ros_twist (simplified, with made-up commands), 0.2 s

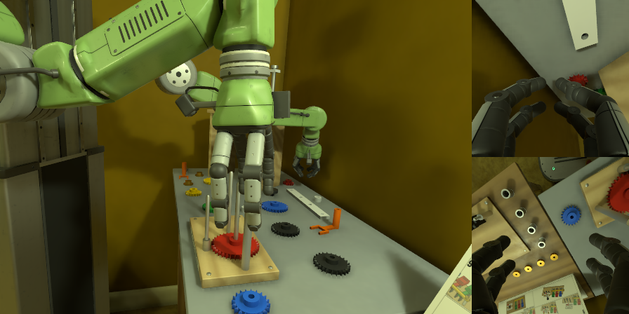R 345 -181 213, 9 -1 -100, 10 99 0, 100, tips 18 -58 146, 18 58 146, -18 58 146, -18 -58 146. L 512 573 80, 4 51 -86, -100 8 0, 11, tips 18 14 146, 18 -13 146, -18 -13 146, -18 13 147. Base. Camera 369 -517 335, -12 97 -20, 99 14 5

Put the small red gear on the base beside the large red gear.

right_twist: {linear: {x: 0.000, y: 0.000, z: 0.000}, angular: {x: 0.00, y: 0.00, z: 0.00}}
right_gripper: {position: 0.100}
right_thumb: {thumb_x: 0.000, thumb_y: 0.000, thumb_z: 0.000}
right_index: {index_x: 0.000, index_y: 0.000, index_z: 0.000}
right_middle: {middle_x: 0.000, middle_y: 0.000, middle_z: 0.000}
right_ring: {ring_x: 0.000, ring_y: 0.000, ring_z: 0.000}
left_twist: {linear: {x: -0.016, y: 0.023, z: -0.002}, angular: {x: 0.00, y: 0.00, z: 0.16}}
left_gripper: {position: 0.011}
left_thumb: {thumb_x: 0.000, thumb_y: 0.000, thumb_z: 0.000}
left_index: {index_x: 0.000, index_y: 0.000, index_z: 0.000}
left_middle: {middle_x: 0.000, middle_y: 0.000, middle_z: 0.000}
left_ring: {ring_x: 0.000, ring_y: 0.000, ring_z: 0.000}
cmd_vel: {linear: {x: 0.000, y: 0.000}, angular: {z: 0.00}}
